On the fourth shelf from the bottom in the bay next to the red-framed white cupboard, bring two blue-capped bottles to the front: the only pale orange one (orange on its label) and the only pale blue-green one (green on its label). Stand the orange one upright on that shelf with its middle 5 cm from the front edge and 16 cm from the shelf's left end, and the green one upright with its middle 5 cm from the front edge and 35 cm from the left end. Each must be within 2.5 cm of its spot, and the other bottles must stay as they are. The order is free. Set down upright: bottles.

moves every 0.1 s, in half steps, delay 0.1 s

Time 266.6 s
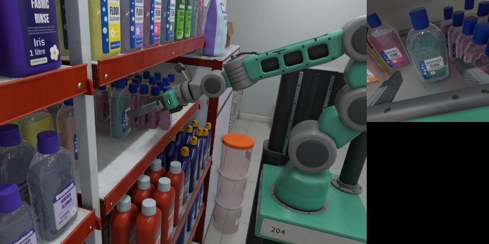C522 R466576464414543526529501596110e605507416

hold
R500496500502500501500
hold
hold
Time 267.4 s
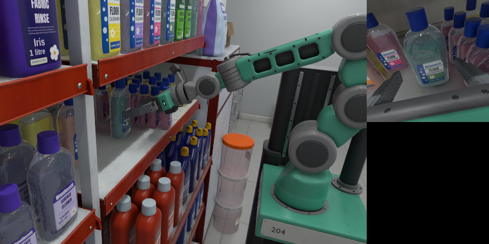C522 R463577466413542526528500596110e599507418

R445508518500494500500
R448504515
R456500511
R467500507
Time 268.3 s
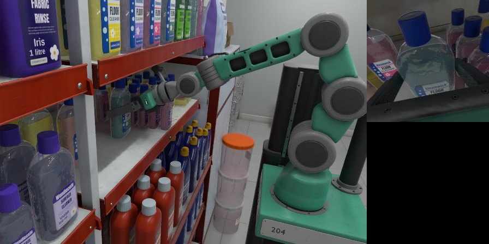C522 R448579470412542522525500597106e585507424

R500500500500500500460
hold
hold
R500500500500500500460
R500500500500500500490
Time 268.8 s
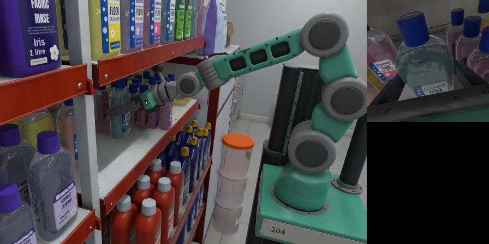C522 R448579470412542522525500597092e585507424

R500500500500500500490
R500498500500500500490
R500494500
R503488500
R506482499
R506476499
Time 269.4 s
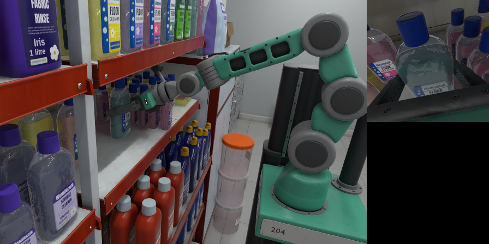C522 R448579470412543522525500597091e585507424

R504482498
R503488500
hold
hold
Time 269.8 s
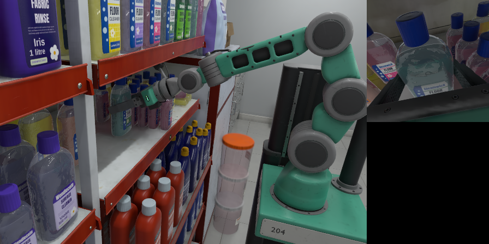C522 R449576470412543522525500597091e587507423

R500496500
hold
hold
R500496500
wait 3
R512496497
R525498494
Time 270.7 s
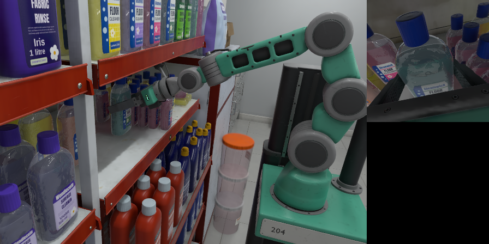C522 R449576470412543522525500597091e587507423

R543498491500502503500
R557500489
R571500487500504500500
R580498486500504500500
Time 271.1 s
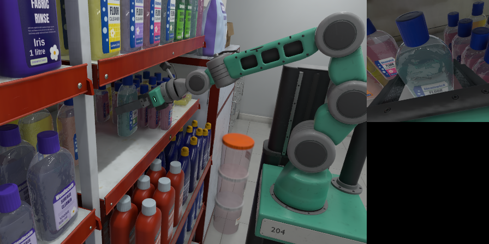C522 R456576468412542523525500597091e593506420

R577500487500504500500
R565504488500504500500
R542512492
R522518495
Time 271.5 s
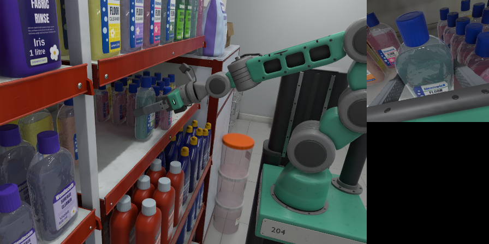C522 R471576466413542526528500596091e607508414

hold
R503504500
hold
hold
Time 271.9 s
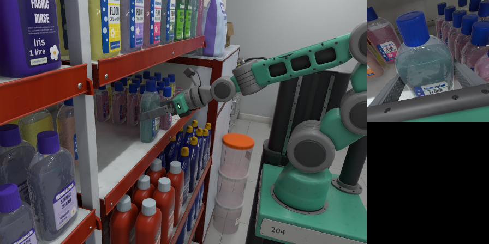C522 R474579465413542526528500596091e608508413

hold
R500500500500500500513
hold
hold
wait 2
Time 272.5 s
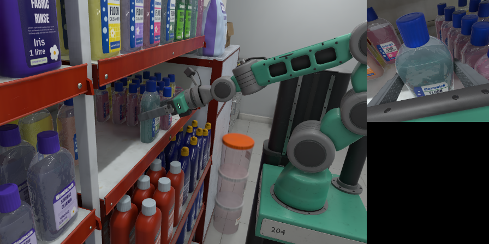C522 R474579465413542526528500596102e608508413

hold
hold
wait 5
R517504495499500494500
R534508489496500489500
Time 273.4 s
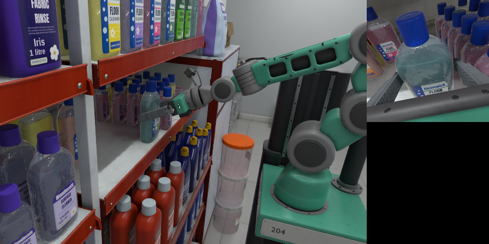C522 R474579465413542526528500596104e608508413

R554512484495502483500
R561518477493504479500
R550520463493502477500
R530522445493498477500
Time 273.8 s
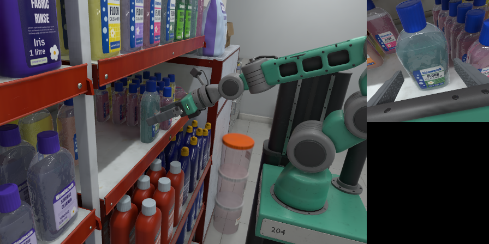C522 R483581462418551525530500596104e616510409

R503520421493492474500
R487520400492490471500
R467512393494490475500
R448506401
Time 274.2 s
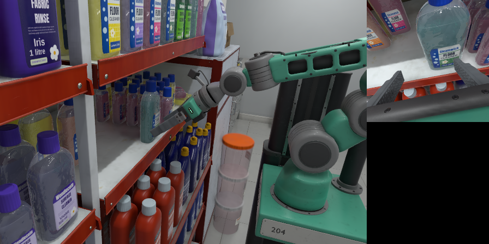C522 R485585448427565520526500597104e621510414

R426494416500500503500
R412488431503506515506
R403482442506506525500
R399478444508506529500
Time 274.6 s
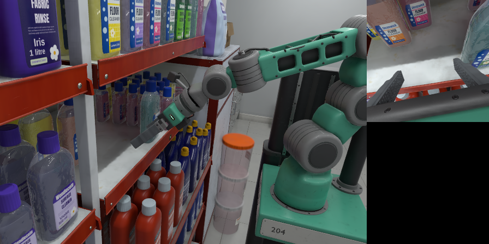C522 R472585431428567519526500597104e608506423

R402478446508504532500
R408478448508502532500
R428482459509500527500
R449486470507500521500
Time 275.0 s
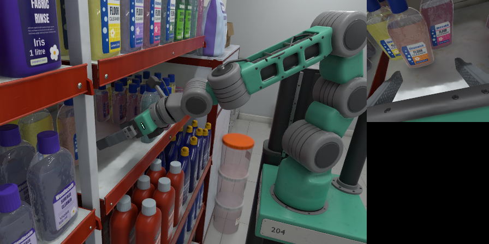C522 R453581420418551525529500596110e589506420

R473492486
R490494497501498506500
hold
hold
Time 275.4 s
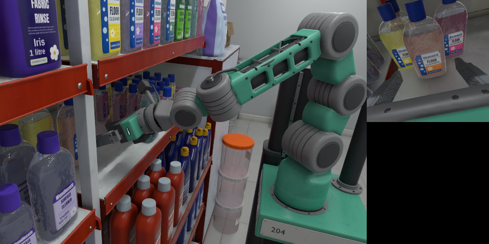C522 R446579416414543526529500596110e583507417

hold
R485502506500498500500
R473500512500496500500
R452500519500494500500
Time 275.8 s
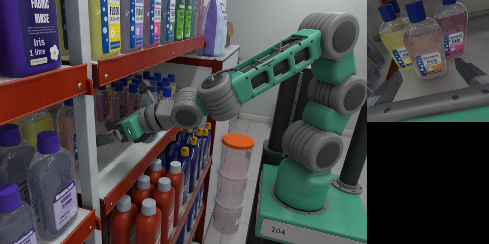C522 R446579416413542525528500596110e583507417

R440500521500492500500
R433500521
R435500518499496502500
R446500514
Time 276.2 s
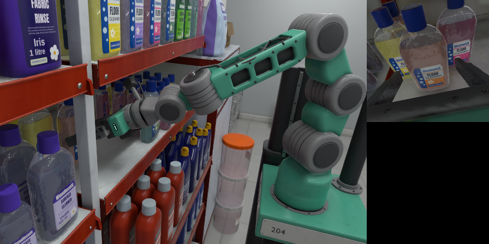C522 R435579420412543522524500597110e575508417

R460500509
R479498504
hold
hold
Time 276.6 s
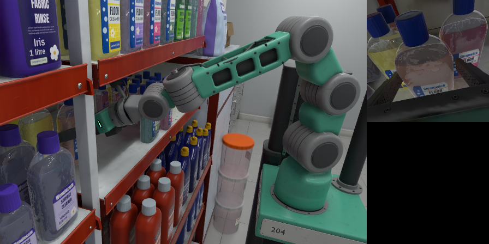C522 R426579422412542521523500597110e569510416

R502500501502500501460
R500500500502500501460
R500500500500500500460
hold
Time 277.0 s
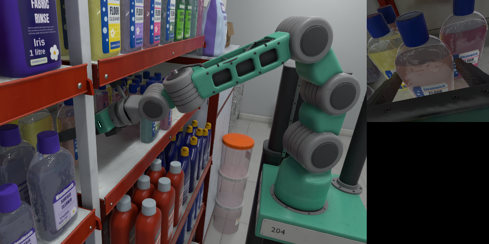C522 R426579422412542521523500597110e569510416

R500500500500500500460
R500500500500500500460
R500500500500500500490
R500496500500500500490
R503490500500500500490
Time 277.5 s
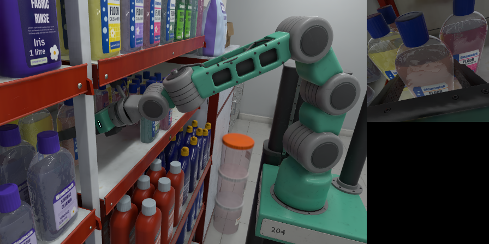C522 R426579422412542521523500597091e569510416

R504482498
R507476498
hold
R503488500
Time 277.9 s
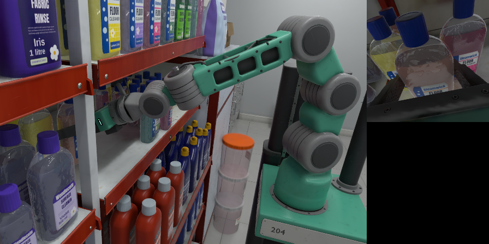C522 R427577422412542521523500597091e570509416

hold
hold
hold
hold
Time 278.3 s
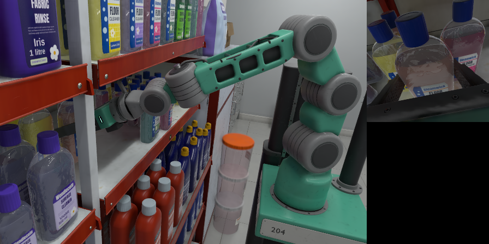C522 R427576422412542521523500597091e571509417

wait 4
R503496500
hold
hold
R500496500
hold
R506496499
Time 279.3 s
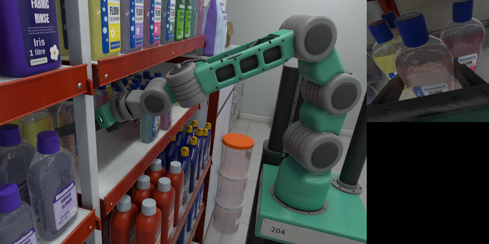C522 R427576422412542521523500597091e571509417

R517498501
R533498500
R550498501
R564498499
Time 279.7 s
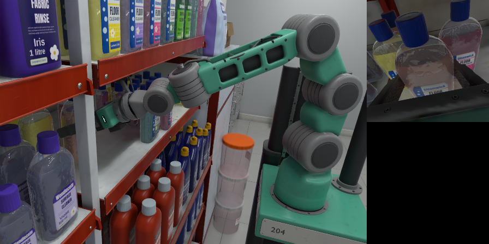C522 R430576422412542521523500597091e573508417

R576500501
R583502501
R586500504
R583502501
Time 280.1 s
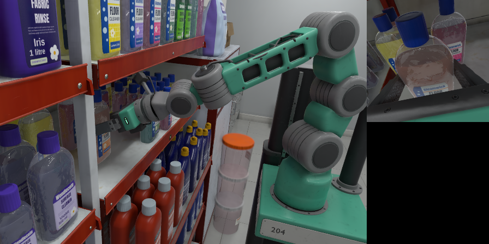C522 R444576422412542521523500597091e586506419

R573502501
R553508501
R530514501
R514516501
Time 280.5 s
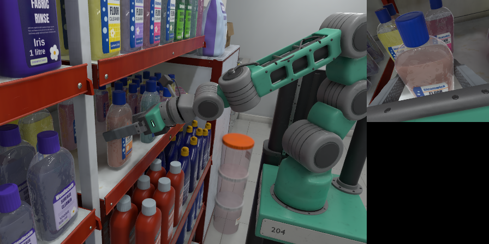C522 R459577422412542521523500597091e599506423

hold
hold
hold
hold
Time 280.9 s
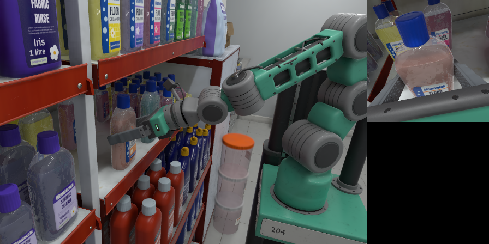C522 R460579422412542521523500597091e599507423

hold
hold
R500500500
hold
hold
R500502500500500500519
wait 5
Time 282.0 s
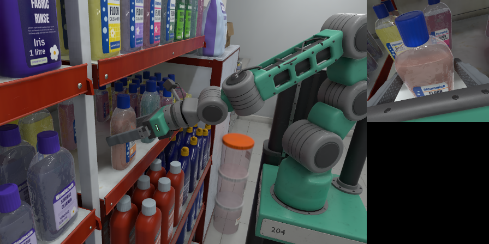C522 R460579422412542521523500597108e599507423

hold
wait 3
R510502497499500494500
R521502496497500490500
R537502491496500482500
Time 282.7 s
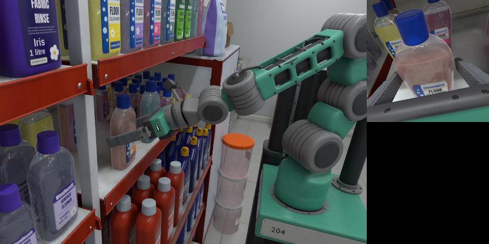C522 R461580422413544521523500597110e599507423

R550504488494500475500
R561502484493500469500
R566500484492500468500
R570494482492500465500
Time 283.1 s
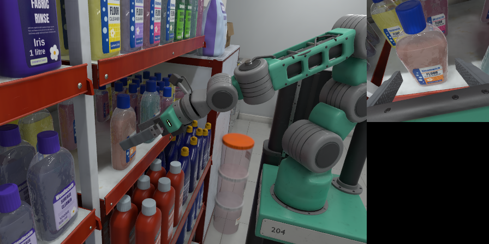C522 R470580420419556519523500597110e607507426

R571492484492500465500
R568490485492500465500
R561490484493500469500
R547490486494500475500
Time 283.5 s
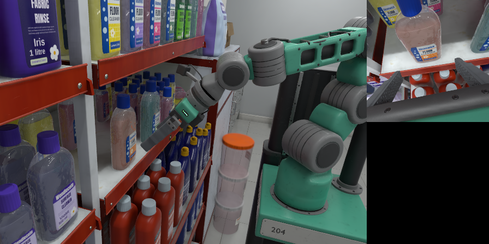C522 R485578416435575515523500597110e615508429

R533494490496500482500
R515498497499502489500
R506500499
R500500500
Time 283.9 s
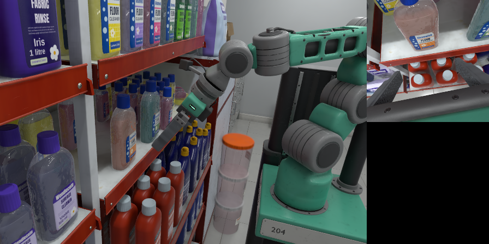C522 R491577415444581514524500597110e616508430

hold
hold
hold
hold
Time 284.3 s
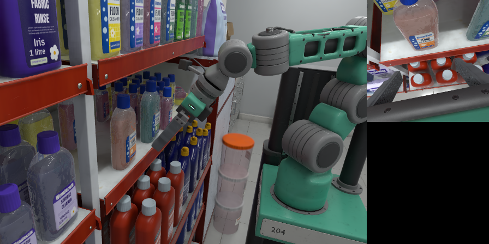C522 R491577415444582514524500597110e616508430

hold
hold
hold
hold
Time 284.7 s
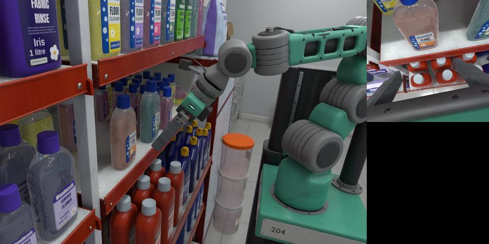C522 R491577415444582514524500597110e616508430

done
